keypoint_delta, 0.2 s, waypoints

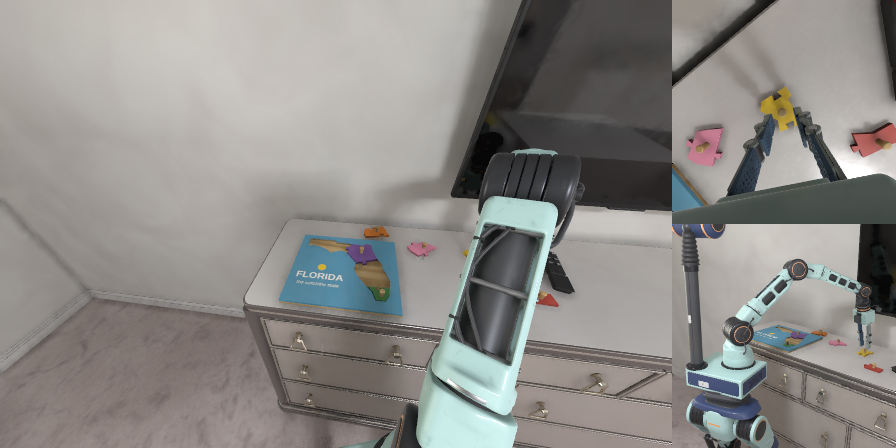R 498 502 574, 9 98 18, 89 0 -46, 36. Base. Camera 563, 0 57 82, 100 0 0

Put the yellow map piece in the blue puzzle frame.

R499501500502500500502500500 B500500500
